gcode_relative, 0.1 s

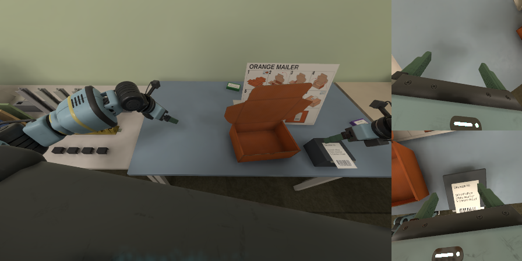R 534 -503 893, 27 7 -96, 25 -97 0, 90. L 546 218 885, 45 -29 -84, -54 -84 0, 110. Base. Head 10 55. Camera 167 13 1339, 57 10 -82, 18 -98 0

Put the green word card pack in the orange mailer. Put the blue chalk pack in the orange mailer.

M100 (base) 2.1 -2.9 0.1
